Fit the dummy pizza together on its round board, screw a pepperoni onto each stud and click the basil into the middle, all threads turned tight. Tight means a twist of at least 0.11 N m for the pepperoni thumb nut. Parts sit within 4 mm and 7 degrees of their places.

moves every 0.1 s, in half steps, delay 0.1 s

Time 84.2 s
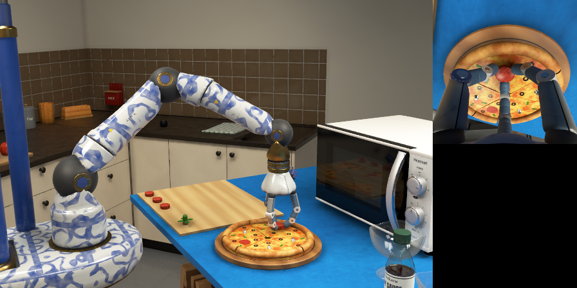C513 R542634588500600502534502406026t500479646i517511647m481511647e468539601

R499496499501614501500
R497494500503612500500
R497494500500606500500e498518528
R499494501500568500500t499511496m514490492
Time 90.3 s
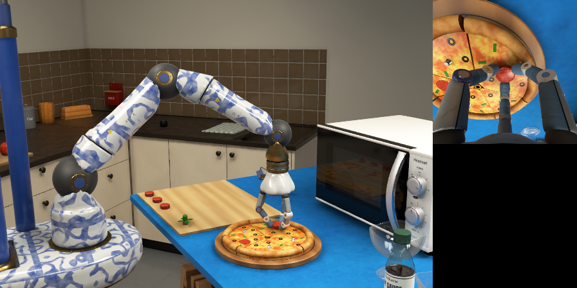C513 R541634589500600503596500472026t500480647i518511646m480511646e468536595

R500498500500614500500
R499498499500614500500
R499498499500612500500
R499496499501612501500e498516534
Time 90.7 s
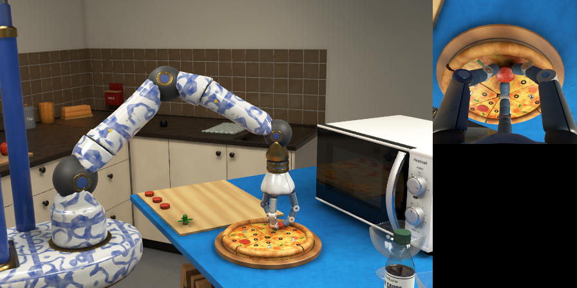C513 R541634589501600502544502410026t500480647i518511646m481511645e467539601

R499496499501614501500
R499498499500614500500
R497498500500612500500
R497496500500606500500
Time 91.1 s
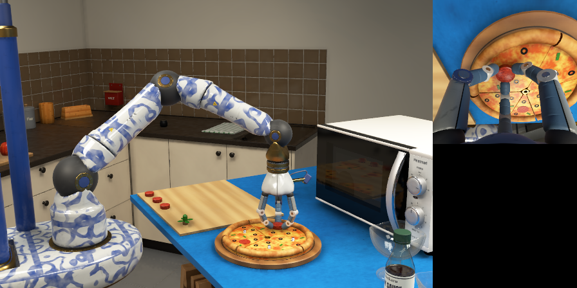C513 R541635588500600503473503404026t500480647i518510646m481511645e467542606

R497496500500568500500
hold
hold
R500496500500500500500
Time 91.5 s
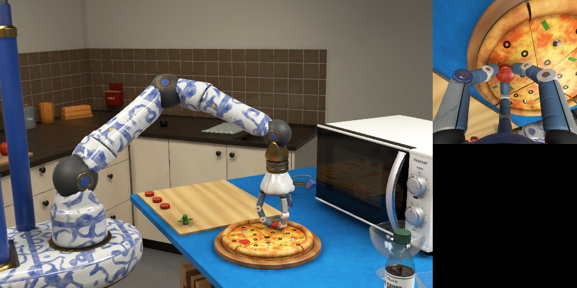C513 R541635588501600502429502429026t500480647i518510646m481511645e467544609

hold
Rt500510496i488494494m508493496
Rt500508497i490495496m506494497
hold
R497494500
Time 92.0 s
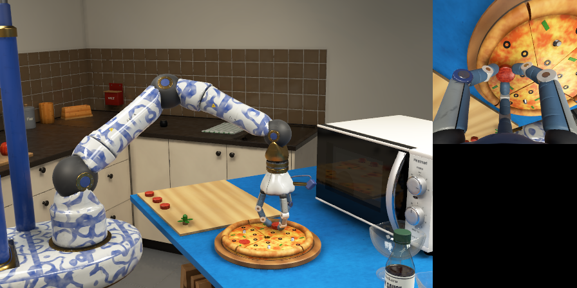C513 R541635588501600502429502429026t500480647i518511646m480511646e467544609

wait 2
Rt500509496i489493494m508494496
Rt500511495i488492493m509493495
Rt500512495i486492492m511492494
Rt500506498i493496497m506496498
R499492499t500499500i500500501m500500501
Rt500499500i501501500m499501500
Rt500499500i501501500m499501500
